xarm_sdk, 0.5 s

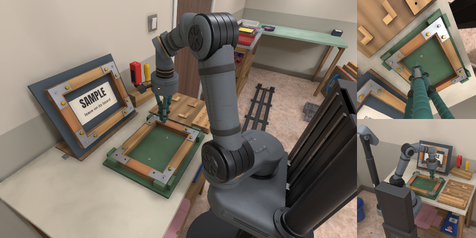R 435 -55 91, 0 -1 -100, -99 -11 0, 8. Base. Camera 124 487 582, 32 -72 -62, -89 -46 7
arm.set_servo_cartesian([434.9, -55.4, 91.0, 180.0, -0.4, -83.5])
arm.set_gripper_position(52)
base.move(0.0, 0.0, 0.0)

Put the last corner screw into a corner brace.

arm.set_servo_cartesian([474.9, 59.8, 91.2, 180.1, 0.0, -83.4])
arm.set_gripper_position(35)
